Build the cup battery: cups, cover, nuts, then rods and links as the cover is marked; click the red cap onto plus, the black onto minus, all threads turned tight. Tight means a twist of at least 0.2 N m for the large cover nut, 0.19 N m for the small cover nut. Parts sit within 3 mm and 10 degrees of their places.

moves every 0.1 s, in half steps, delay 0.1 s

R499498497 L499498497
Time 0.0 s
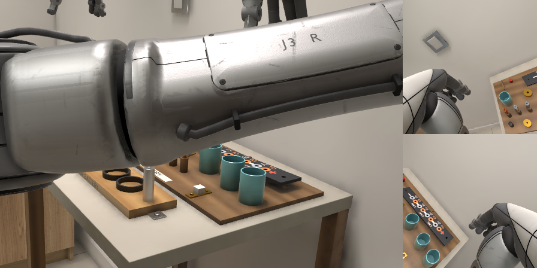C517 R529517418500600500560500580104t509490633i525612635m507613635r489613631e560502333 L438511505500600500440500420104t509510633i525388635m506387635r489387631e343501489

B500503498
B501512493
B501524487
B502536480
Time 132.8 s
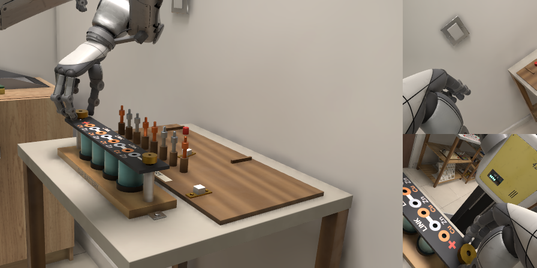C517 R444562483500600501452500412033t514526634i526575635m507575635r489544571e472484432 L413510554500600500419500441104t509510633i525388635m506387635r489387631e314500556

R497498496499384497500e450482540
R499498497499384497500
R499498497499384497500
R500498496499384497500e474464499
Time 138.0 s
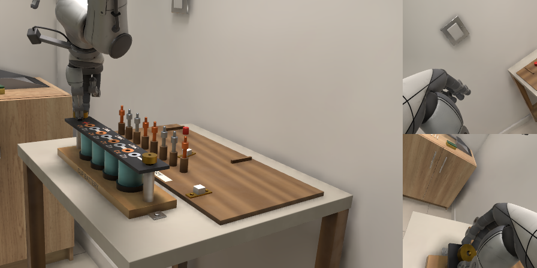C517 R444562483499600500489500599023t515530634i526569635m507570635r489547560e467452397 L413510554500600500419500441104t509510633i525388635m506387635r489387631e314500556

Rt500518495
R501496498500498500500t500511497i499496499m500495498
R501498498500484500500t500504499i500499499m500498499
R499498497500464500500t500499500i500501500m500501500
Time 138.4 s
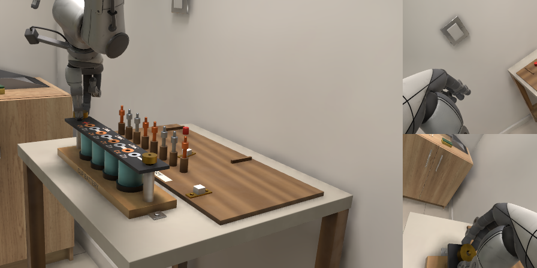C517 R444562483499600500488500599024t515530634i526569635m507571635r489547560e469453397 L413510554500600500419500441104t509510633i525388635m506387635r489387631e314500556

R499500497500432500500
R501500498500404500500i500501500m500501500
R504500497500390500500t500500499i500501500m500501500
R503500499499386502500t500498500i500503500m500503500
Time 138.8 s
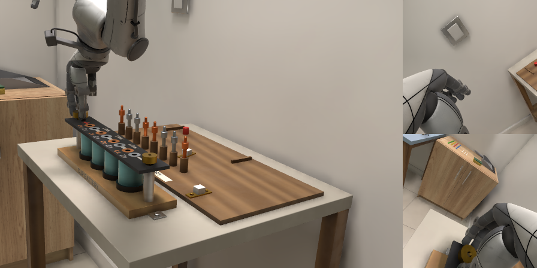C517 R444562483501600500440501580027t515528634i526571635m507572636r489547560e483468395 L413510554500600500419500441104t509510633i525388635m506387635r489387631e314500556

R499500497499386502500i500503500m500503500
R497498496499384502500
R497498496499384502500r500498504
R499498497499384502500r500497507e475540599
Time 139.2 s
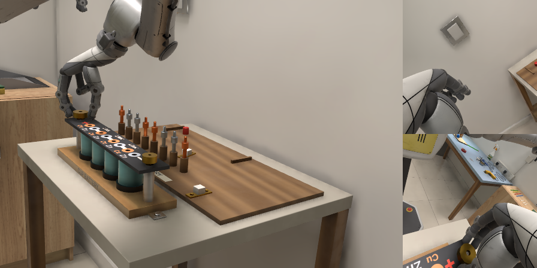C517 R444562483501600500401501513033t515526634i526575635m507575636r489547561e486482408 L413510554500600500419500441104t509510633i525388635m506387635r489387631e314500556

R499500497500386500500r500497507
R496500498498386499500r500499506
R497500496498386499500r500500504
R497498496498384499500e441502580
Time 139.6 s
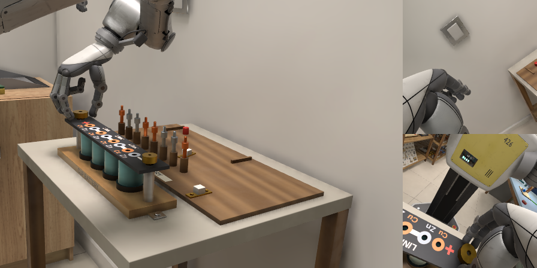C517 R444562483500600501422500438033t514526634i526575635m507575636r489543569e478487425 L413510554500600500419500441104t509510633i525388635m506387635r489387631e314500556

R497498496499384497500
R496498498499384497500
R497498496499386497500
R499498497499386497500
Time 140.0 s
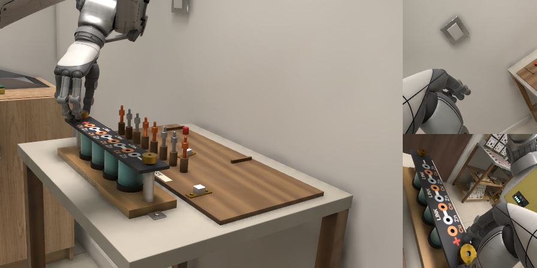C517 R444562484499600501491501400033t514526634i526575635m507575636r489543571e468484435 L413510554500600500419500441104t509510633i525388635m506387635r489387631e314500556

R499498497499384497500e463466513
R497498496499384497500
R497498496499386497500
R499498497501386498500
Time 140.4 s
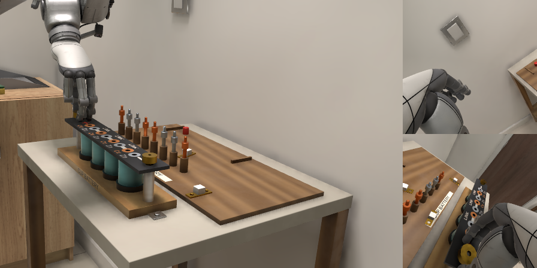C517 R444562483500600500565500424033t514526634i526575635m507575636r489543571e464477435 L413510554500600500419500441104t509510633i525388635m506387635r489387631e315500556

R500498496501386498500e509464462
R500496496500386500500
R497496496500386500500
R499498497500386500500e545486430
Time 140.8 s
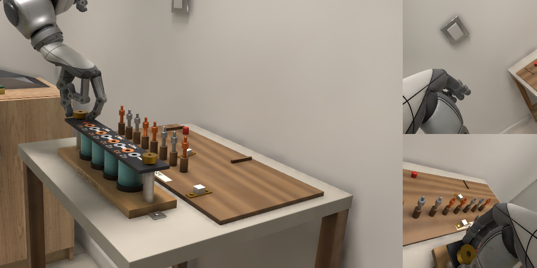C517 R444562483500600500600500495033t514526634i526575635m507575636r489543571e468471425 L413510554500600500419500441104t509510633i525388635m506387635r489387631e315500556

R499500497502386501500
R500498496502388501500t500503500m500498500
R500498496502400501500t501506500i500496501m500494500
R500498496502416501500e553524423
